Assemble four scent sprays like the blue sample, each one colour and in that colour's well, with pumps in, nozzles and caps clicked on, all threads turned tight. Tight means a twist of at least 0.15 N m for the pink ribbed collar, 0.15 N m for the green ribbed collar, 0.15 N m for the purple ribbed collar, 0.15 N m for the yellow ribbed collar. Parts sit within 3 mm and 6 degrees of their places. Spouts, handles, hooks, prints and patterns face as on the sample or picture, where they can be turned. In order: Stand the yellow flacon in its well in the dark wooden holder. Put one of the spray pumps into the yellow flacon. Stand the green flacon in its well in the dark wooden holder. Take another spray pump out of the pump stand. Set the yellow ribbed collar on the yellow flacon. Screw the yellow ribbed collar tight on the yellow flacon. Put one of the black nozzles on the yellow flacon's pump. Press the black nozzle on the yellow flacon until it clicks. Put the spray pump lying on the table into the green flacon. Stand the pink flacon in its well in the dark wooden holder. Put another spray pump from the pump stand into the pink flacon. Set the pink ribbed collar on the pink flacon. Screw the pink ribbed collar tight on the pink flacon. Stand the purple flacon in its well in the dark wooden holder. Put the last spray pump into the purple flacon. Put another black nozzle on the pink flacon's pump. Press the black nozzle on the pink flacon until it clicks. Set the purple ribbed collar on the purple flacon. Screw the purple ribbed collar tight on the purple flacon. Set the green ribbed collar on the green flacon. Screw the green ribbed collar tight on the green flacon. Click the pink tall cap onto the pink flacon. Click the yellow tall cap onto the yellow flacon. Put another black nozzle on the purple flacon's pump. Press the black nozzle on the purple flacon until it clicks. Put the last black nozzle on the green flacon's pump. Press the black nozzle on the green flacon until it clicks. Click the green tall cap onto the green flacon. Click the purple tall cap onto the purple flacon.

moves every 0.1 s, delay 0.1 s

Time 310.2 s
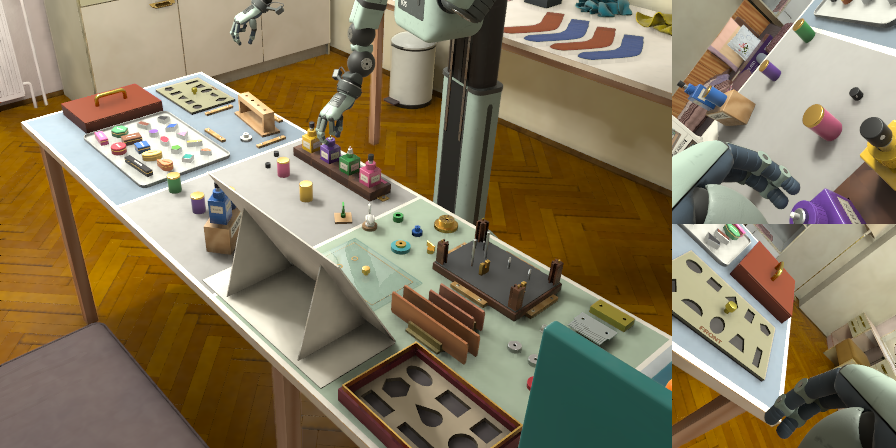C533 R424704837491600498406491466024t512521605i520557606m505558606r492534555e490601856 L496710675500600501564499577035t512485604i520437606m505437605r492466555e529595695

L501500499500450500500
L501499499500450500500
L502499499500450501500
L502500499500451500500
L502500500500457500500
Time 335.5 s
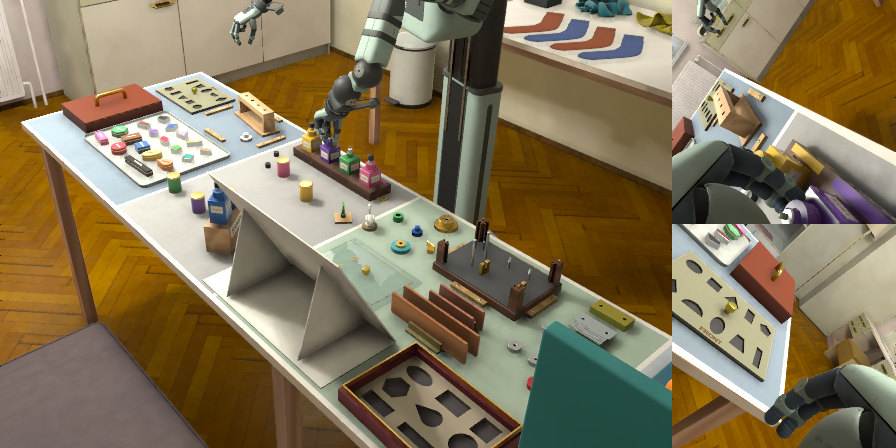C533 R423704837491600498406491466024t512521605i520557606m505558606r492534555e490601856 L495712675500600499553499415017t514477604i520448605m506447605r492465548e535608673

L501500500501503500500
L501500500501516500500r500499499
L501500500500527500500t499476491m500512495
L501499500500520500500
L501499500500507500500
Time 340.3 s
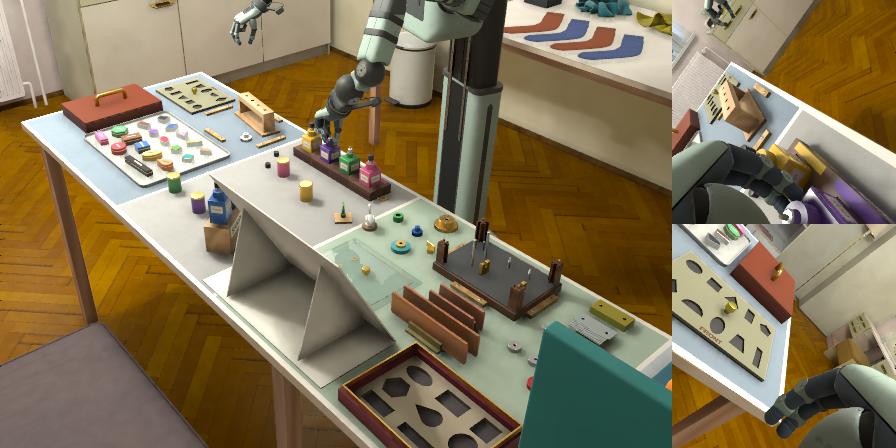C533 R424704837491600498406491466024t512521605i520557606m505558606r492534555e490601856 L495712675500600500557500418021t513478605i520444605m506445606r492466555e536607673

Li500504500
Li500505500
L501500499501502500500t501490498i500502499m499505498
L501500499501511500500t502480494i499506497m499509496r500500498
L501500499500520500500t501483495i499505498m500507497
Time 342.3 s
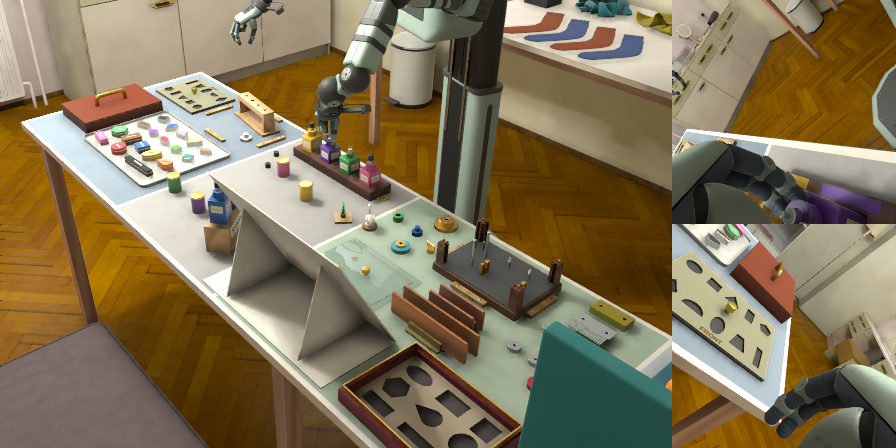C533 R424704837491600498406491466024t512521605i520557606m505558606r492534555e490601856 L495712675500600500515500401015t517475604i521448605m505448605r492465547e532615674

L501500500500504500500
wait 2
L501499500t496485495i498506498m500507497
L501498500t501500500i500499500m500501500
Lt500501500m500499500
hold
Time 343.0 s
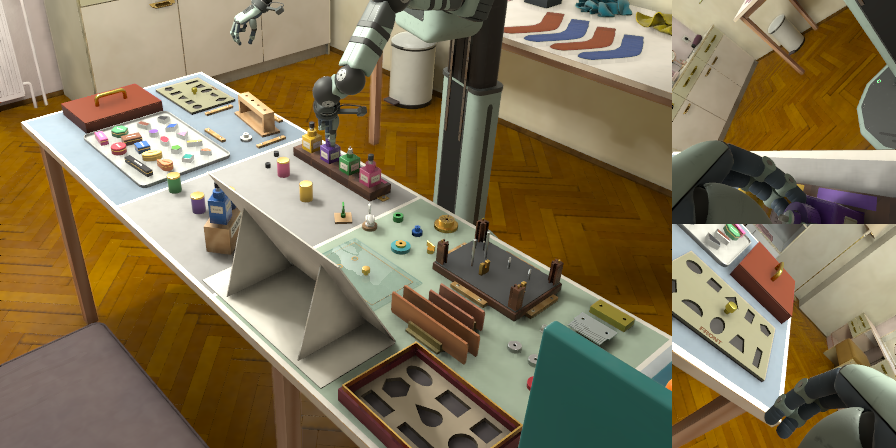C533 R424704837491600498406491466024t512521605i520557606m505558606r492534555e490601856 L496712675500600500505500400016t517476604i520448605m505447605r492464547e532617674

L501499500t499500500i500499500m500499500
Lt499500500m500499500
Lt499504500i500495500m500495500
Lt496508499i500491500m500490499r500501504
L502496500t496508500i500491501m500492500r500502505
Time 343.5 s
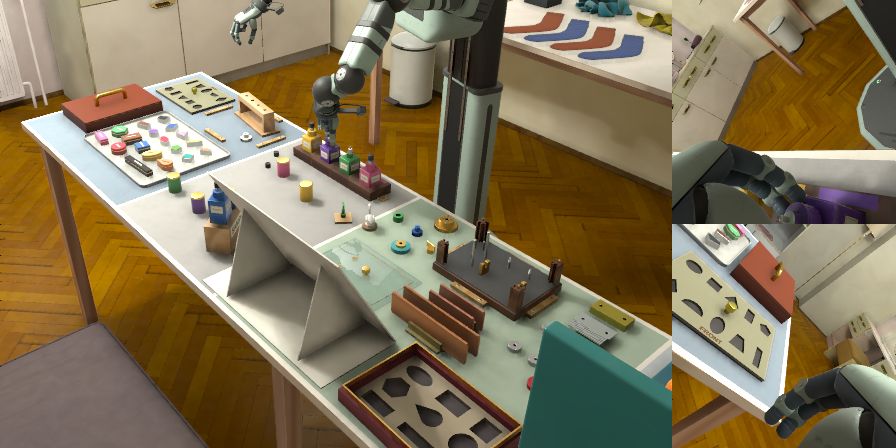C533 R424704837491600498406491466024t512521605i520557606m505558606r492534555e490601856 L495712675500600500505500400021t518478605i521446605m505444605r492464547e532617674

L502492500t496505500i499494500r500502506
L502486499t498501500r500501504
L503481498500499500500r500501503
L505479494500496500500i500499500r500500502
L509480490500493500500
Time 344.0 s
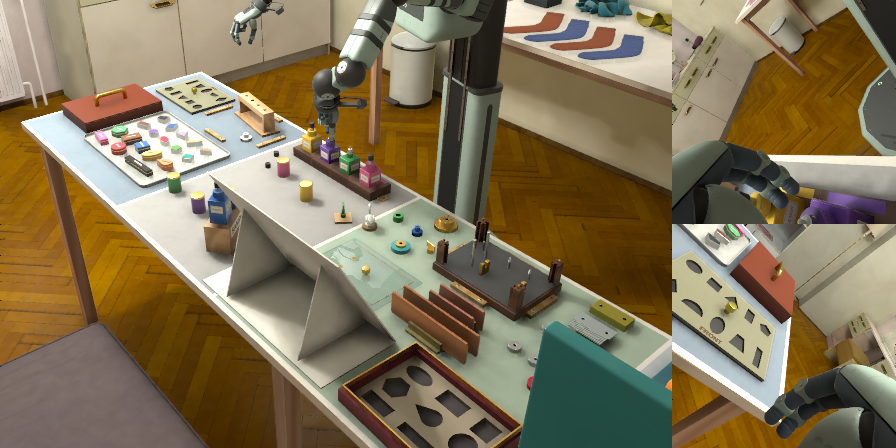C533 R424704837491600498406491466024t512521605i520557606m505558606r492534555e490601856 L496706675500600500505500400036t513485604i520437605m505436605r492466554e533612674

L514485483500489500500
L517490477500485500500
L519494474500483500500
L520497472500482501500
L521498472500482501500
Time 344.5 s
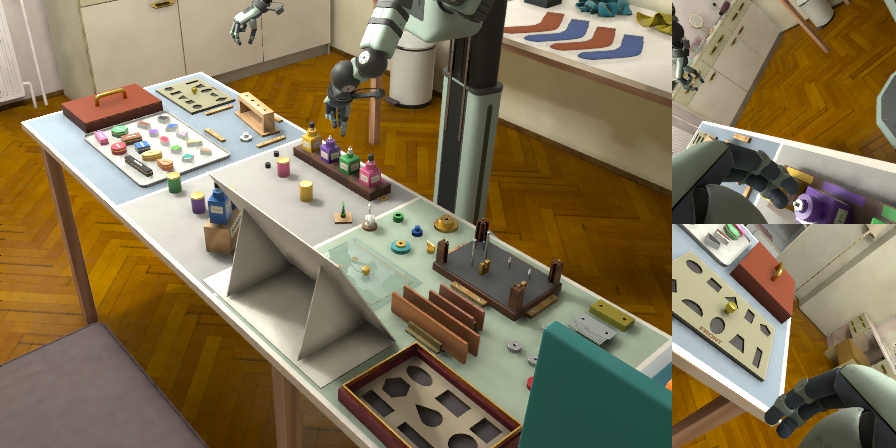C533 R424704837491600498406491466024t512521605i520557606m505558606r492534555e490601856 L502699665500600500528500404036t513485604i520436605m505436605r492466555e541604670

L521498472500482500500
L520497472500482500500
L520498473500481500500
L520499473500482500500
L520500472500482500500
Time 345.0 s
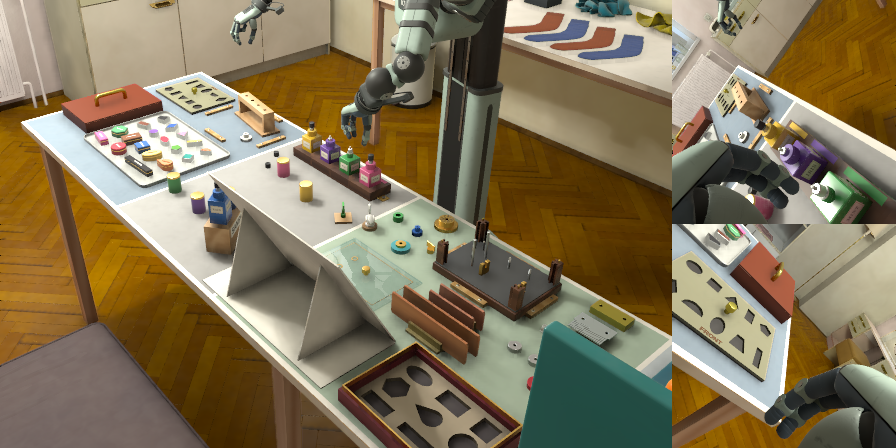C533 R424704836491600498406491466024t512521605i520557606m505558606r492534555e490601856 L513698649500600500560500420036t513485604i520436605m505436605r492466555e553602662

L520502472500482500500
L520506473500482500500
L521512473500482500500
L520516472499481500500
L520520472499481500500
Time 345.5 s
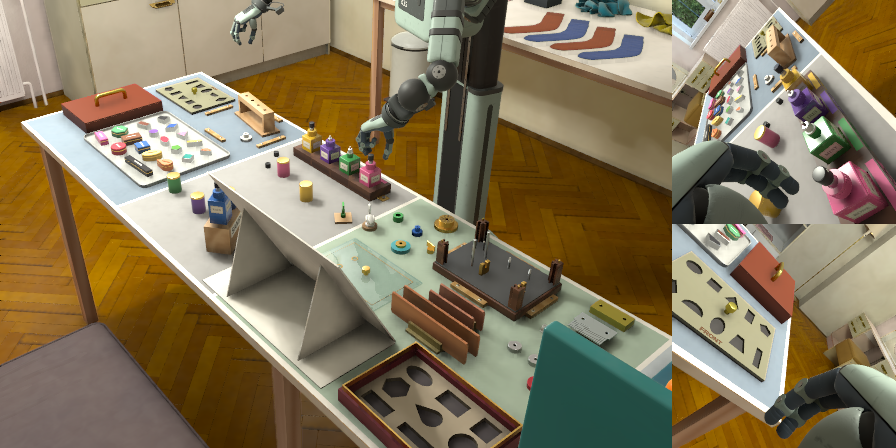C533 R424704836491600498406491466024t512521605i520557606m505558606r492534555e490601856 L524701634500600501584500445036t513485604i520436605m505436605r492466555e564604656

L520522473500482500500
L520524473500482500500
L519524473499482500500
L517522477499484500500
L515519481500487500500
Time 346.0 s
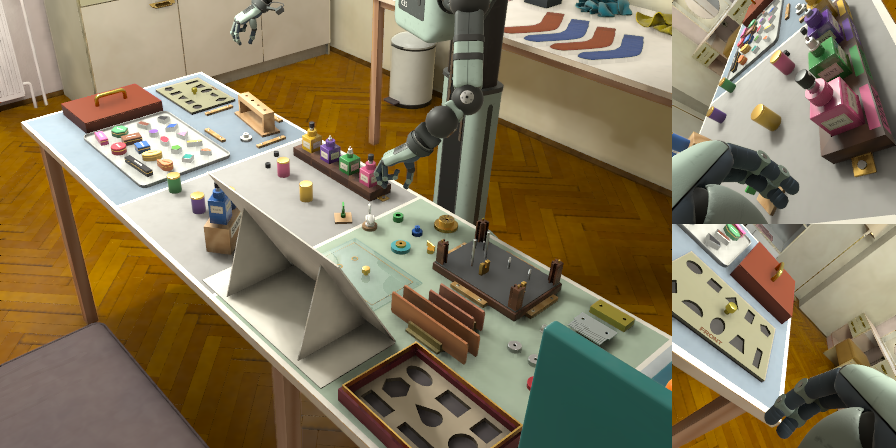C533 R424704836491600498406491466024t512521605i520557606m505558606r492534555e490601856 L534713618500600500597500478036t513485604i520436605m505436605r492466555e573614649

L511513487500491500500
L506508493499495500500
L502503497499498501500
hold
L501499501500500500500
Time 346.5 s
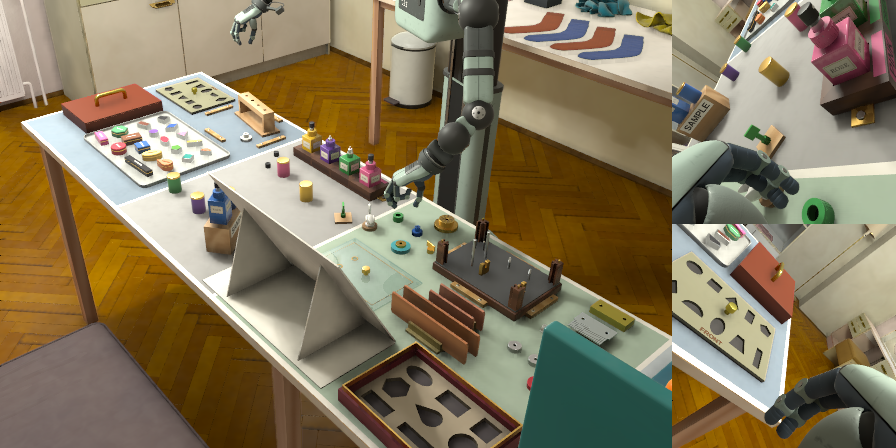C533 R424704836491600498406491466024t512521605i520557606m505558606r492534555e490601856 L539720611500600500600500493036t513485604i520436605m505436605r492466555e577621647

hold
hold
hold
L500499502
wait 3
L498502501
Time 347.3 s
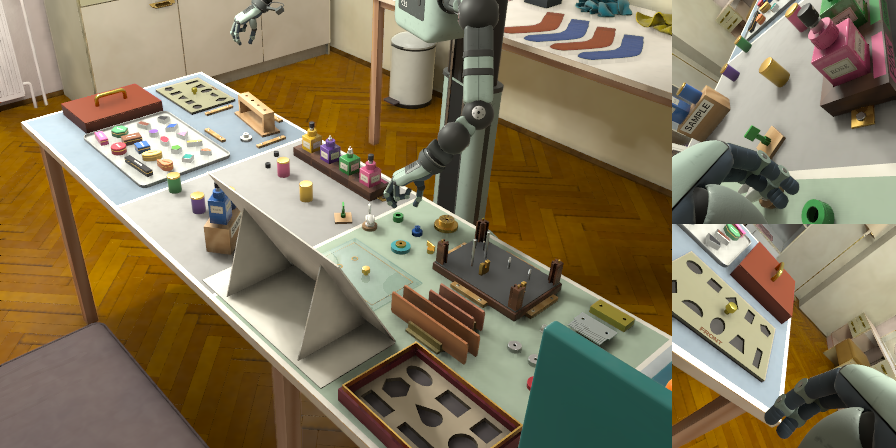C533 R424704836491600498406491466024t512521605i520557606m505558606r492534555e490601856 L539720612500600500600500493036t513485604i520436605m505436605r492466555e577621647

L495506500
L493512499
L493516500500499500500t500499500i500501500m500502500
L495515500t500495500i500504500m500505500
L498510500
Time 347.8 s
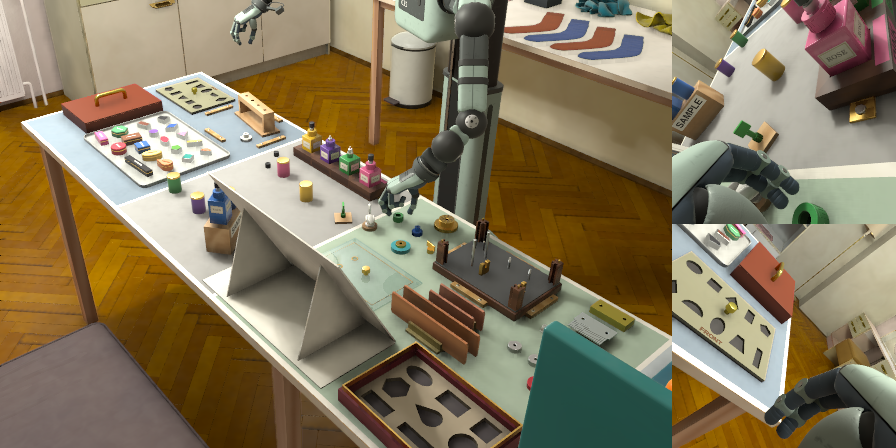C533 R424704836491600498406491466024t512521605i520557606m505558606r492534555e490601856 L535726612500600500600500493035t513485604i520437605m505437605r492466555e576626647

Li500504500m500505500
L501500501t499497500i500504500m500505500
Lt499497500i500504500m500505500
Lt500497500i500504500m500505500
Lt500496500i500504500m500505500
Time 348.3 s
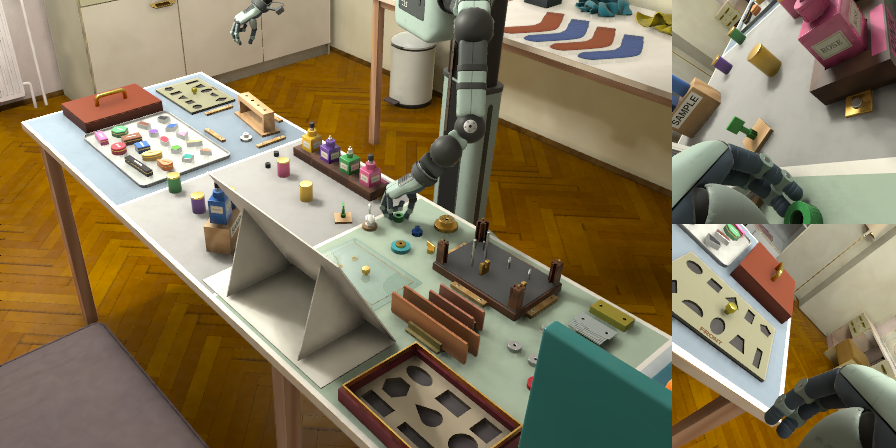C533 R424704836491600498406491466024t512521605i520557606m505558606r492534555e490601856 L535728612500600500600500494022t512479604i520443605m505445605r492466555e575628647

Lt500501500i500504500m501500500
Li500504500
Li500505500
L501498501t501495499i500501500m500503499
L500494501t501488498i499502499m499506498r500500499
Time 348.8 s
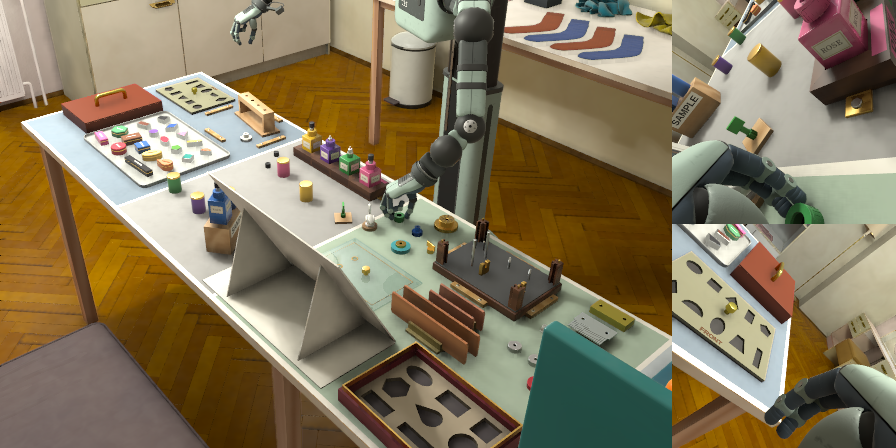C533 R424704836491600498406491466024t512521605i520557606m505558606r492534555e490601856 L535728612500600500600500494021t512481604i520449606m506446605r492466555e575628647

L499487502r500500497
L497478506500497500500t501491498
L495470512500494500500t501491498i499505498m500505498
L491466519500491500500t501489497i499506498m500506498r500500498
L487466525500487500500t500488497r500500498
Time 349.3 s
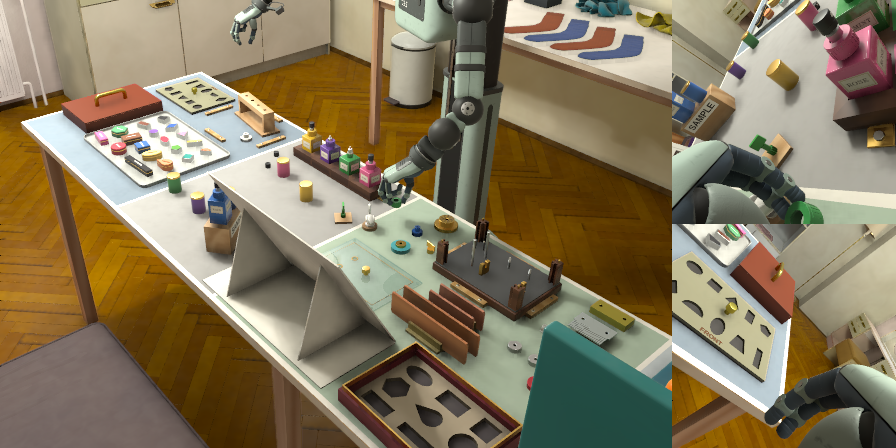C533 R424704836491600498406491466024t512521605i520557606m505558606r492534555e490601856 L533717615500600500600500500018t513477604i520447605m505447605r492466552e574618648

L484469530500484500500t500486496i499507498m500507497r500500498e491455520
L483472533500483500500t501485496m500508497r500500498
L483475534500483500500t501484495i499508497r500500498
L482477534501483500500r500499498
L482480534501482500500r500499498
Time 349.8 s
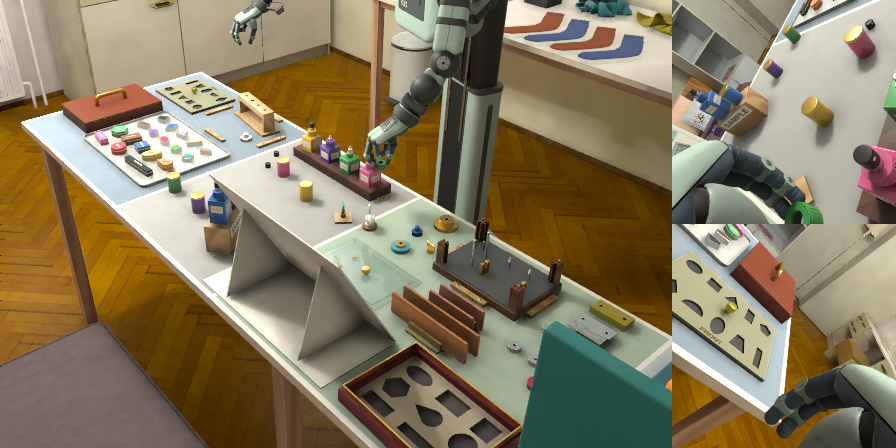C533 R424704836491600498406491466024t512521605i520557606m505558606r492534555e490601856 L524702632500600500595500530017t512477604i520448605m505447605r492466549e569594660

L482485533500482500500
L482491533500483500500
L482496533500483500500i499507498r500499499
L483501532500483500500t501487497i499506499
L484506530501484500500t501490498i499505499m500506498
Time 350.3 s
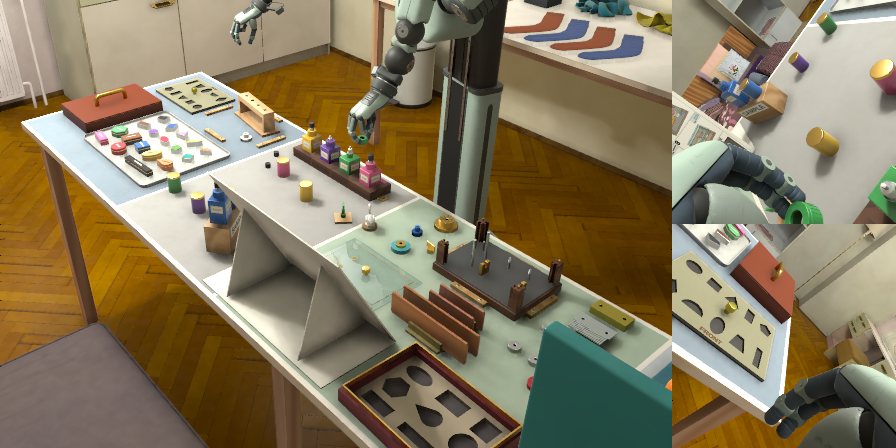C533 R424704837491600498406491466024t512521605i520557606m505558606r492534555e490601856 L513696650501600500580500560017t512477604i520448605m505447605r492464547e555583676

L487509524501487500500m500506497
L492510516500491501500t501489497
L496509508500495501500
L499507503500495500500
L501504500500485500500
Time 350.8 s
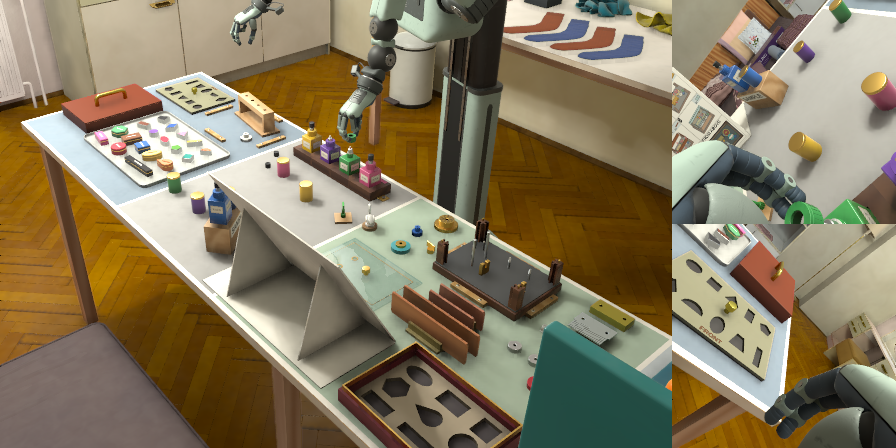C533 R424704837491600498406491466024t512521605i520557606m505558606r492534555e490601856 L508701660500600500568500574017t512478604i520448605m506447605r492464547e540585689

L501501500500472500500
L500500501500461500500
L500499500500454501500t501488497
L501499499500452501500
L502499499500452501500t501486496i499506498m499507498
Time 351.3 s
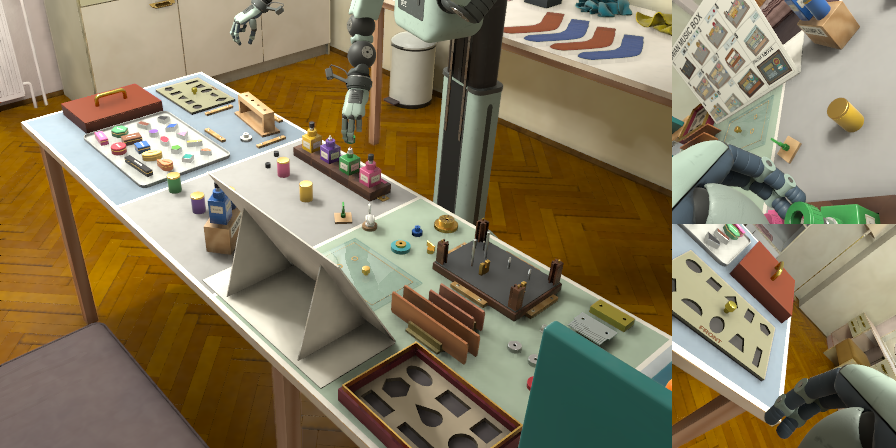C533 R423704837491600498406491466024t512521605i520557606m505558606r492534555e490601856 L508702660501600500509500600017t512478604i520448605m506447605r492464547e531590702

L503500499500451501500t501484495i499507497m499508497
L502500499500452500500
L501500500500458500500
L502500500500466500500
L503500500500480500500
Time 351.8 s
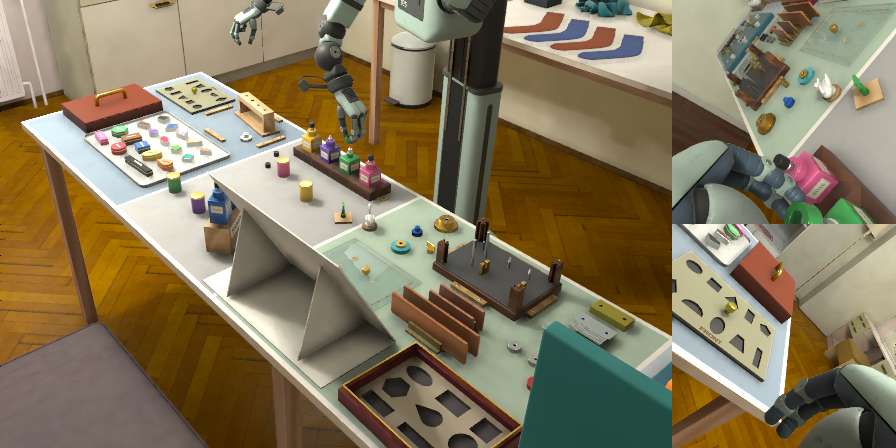C533 R423704837491600498406491466024t512521605i520557606m505558606r492534555e490601856 L507702660500600500431500572017t512477604i520448605m505447605r492464547e526598700

Lt501490498i499505499m500506498
hold
hold
L501500500t501489497
hold
L501500499
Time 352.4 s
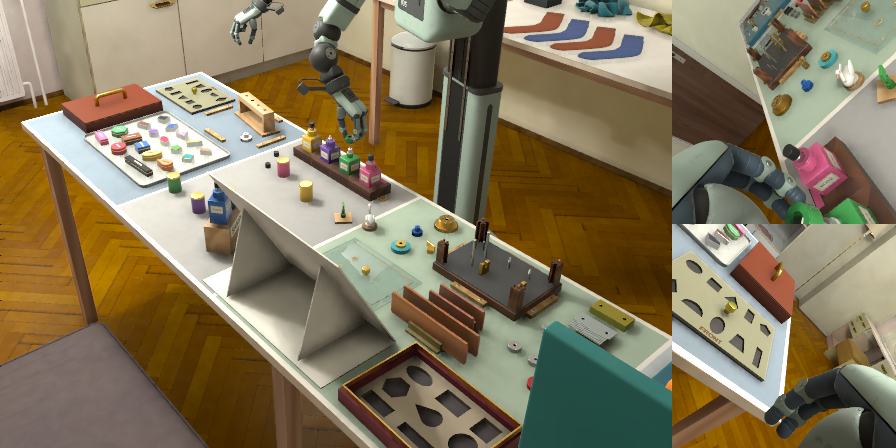C533 R424704837491600498406491466024t512521605i520557606m505558606r492534555e490601856 L508702660500600500423500564017t512478605i520448605m505447605r492464547e525600699

L502500498
hold
hold
hold
L501502499501500499500
L501504499502500499500
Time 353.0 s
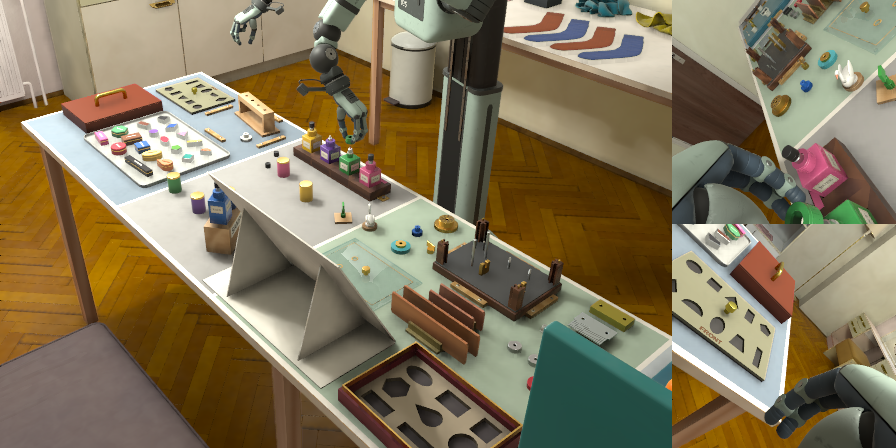C533 R424704837491600498406491466024t512521605i520557606m505558606r492534555e490601856 L508702660500600500423500564017t512477604i520448605m505447605r492464547e525600698

L501506499502500499500
L501508499502500498500
L502510499
L501511499
L501511499
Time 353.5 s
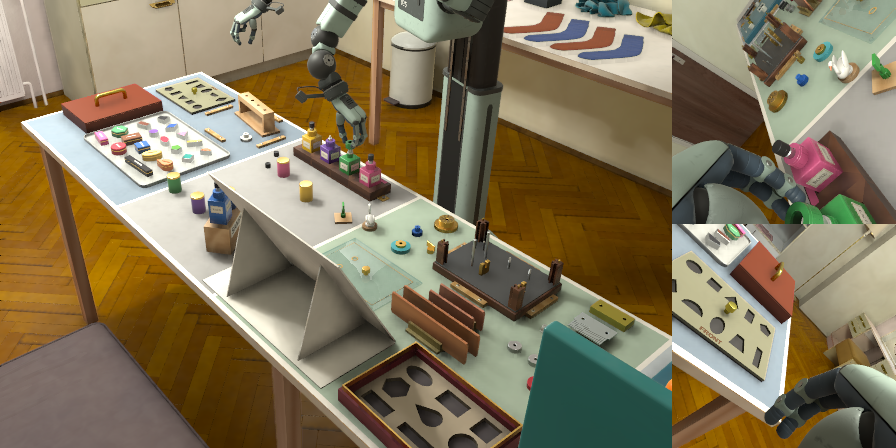C533 R424704837491600498406491466024t512521605i520557606m505558606r492534555e490601856 L508706660503600503423501564017t512477604i520448605m505447605r492464547e523604697

L502510499
L502507499
hold
L501501500t501488496
Lt501486496i499506498m500507497
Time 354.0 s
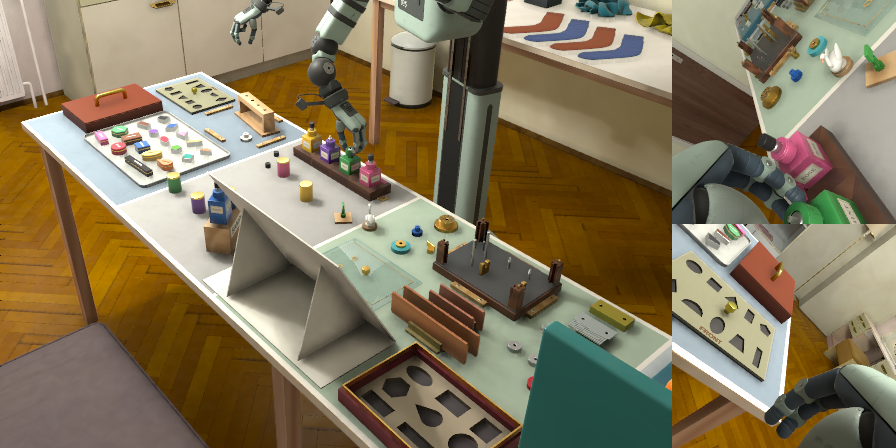C533 R424704837491600498406491466024t512521605i520557606m505558606r492534555e490600856 L508710659503600503423501564017t512478604i520448605m505448605r492464547e522607697

Lt501485496i499507498
Lt501484495i499508497m500508496
L501501500500502500500m500508497
L501501500501515501500
L501501500501530501500
L501501500501541501500
